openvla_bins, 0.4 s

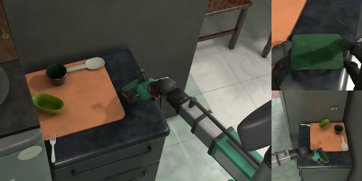R -1 -4 1879, -48 2 88, 76 -49 43, 84, tips 18 -50 147, 18 50 147, -18 50 147, -18 -49 147. Camera 1534, 7 -59 -80

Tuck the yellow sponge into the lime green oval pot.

123 111 118 147 115 139 179 128 129 128 128 127 128 128 129 128 128 127 129
